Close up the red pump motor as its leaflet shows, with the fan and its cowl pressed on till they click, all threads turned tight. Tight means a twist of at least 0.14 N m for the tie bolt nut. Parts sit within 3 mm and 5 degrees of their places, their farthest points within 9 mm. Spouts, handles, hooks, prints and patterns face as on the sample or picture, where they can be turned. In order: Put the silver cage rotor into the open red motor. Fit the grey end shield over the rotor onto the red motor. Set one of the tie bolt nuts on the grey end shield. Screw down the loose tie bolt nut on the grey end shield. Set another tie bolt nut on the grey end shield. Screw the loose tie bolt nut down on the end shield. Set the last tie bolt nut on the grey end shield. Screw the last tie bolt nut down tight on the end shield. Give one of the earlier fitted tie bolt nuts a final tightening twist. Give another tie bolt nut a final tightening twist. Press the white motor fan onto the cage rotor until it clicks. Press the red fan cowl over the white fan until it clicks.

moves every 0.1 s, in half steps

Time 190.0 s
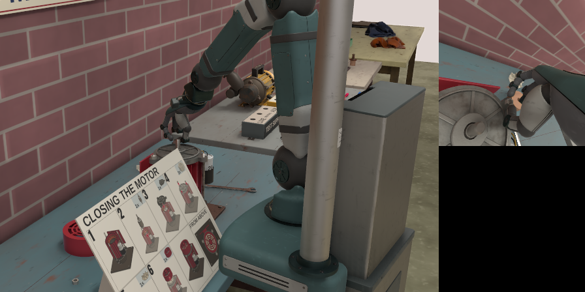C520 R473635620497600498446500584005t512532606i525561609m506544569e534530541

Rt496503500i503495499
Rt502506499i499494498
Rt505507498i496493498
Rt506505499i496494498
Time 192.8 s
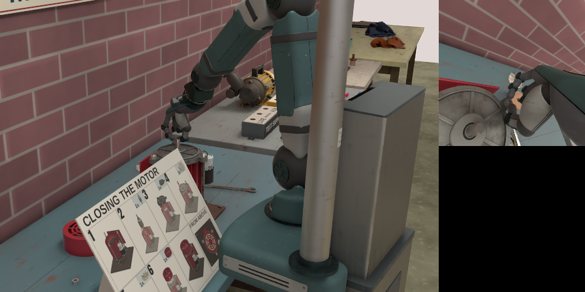C520 R473634620497600498446500584000t512535607i524557609m506544569e534530541

Rt506504497i496495497
Rt506504497
Ri498495497
Rt504505497
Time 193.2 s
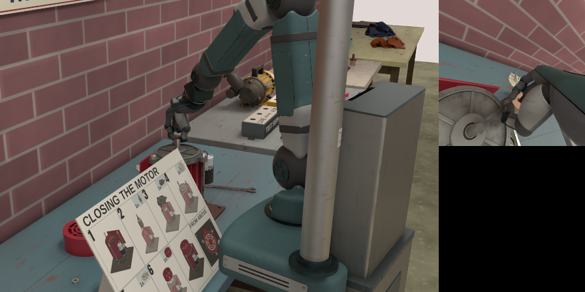C520 R473634620497600498446500584001t517534606i519557609m506544569e534530541

Rt502499500i499502500
Rt502498500i499505500
Rt501497500
Rt496498500i503503500
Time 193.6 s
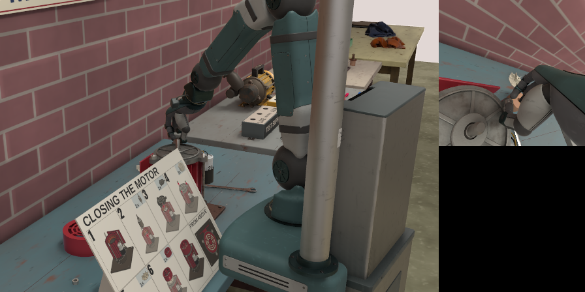C520 R473635620497600498446500584006t519532606i518562609m506544569e534530541

Rt492500500i508499500
Rt490502500i510497500
Rt492503500i507496500
Rt497504500i502495499
